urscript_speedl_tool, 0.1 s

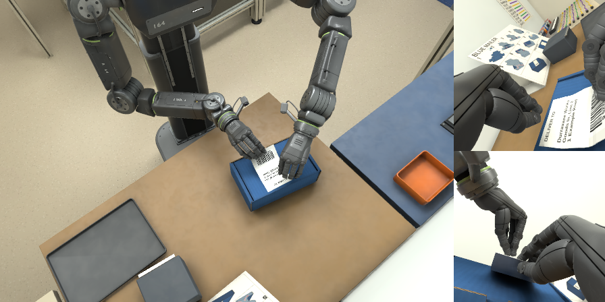R 45 826 441, 65 48 -59, 6 -80 -59, 0, tips 13 34 104, 19 42 105, 4 45 105, -10 48 101, -22 46 91. L 98 819 373, -19 92 -35, 44 40 81, 0, tips 11 -34 104, 19 -40 105, 3 -41 105, -11 -42 102, -23 -44 92. Base. Camera 938, -5 88 47, 100 6 0

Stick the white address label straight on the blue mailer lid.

speedl(in_tool([-0.006, -0.035, 0.016, 0.00, 0.00, 0.00]), a=5) # right
rq_move(255) # right
set_thumb([0.000, 0.000, 0.000]) # right
set_index([0.000, 0.000, 0.000]) # right
set_middle([0.000, 0.000, 0.000]) # right
set_ring([0.000, 0.000, 0.000]) # right
set_little([0.000, 0.000, 0.000]) # right
speedl(in_tool([0.005, 0.014, 0.061, 0.00, -0.07, -0.01]), a=5) # left
rq_move(255) # left
set_thumb([0.000, 0.000, 0.000]) # left
set_index([0.000, 0.000, 0.000]) # left
set_middle([0.000, 0.000, 0.000]) # left
set_ring([0.000, 0.000, 0.000]) # left
set_little([0.000, 0.000, 0.000]) # left
set_base([0.000, 0.000, 0.00])
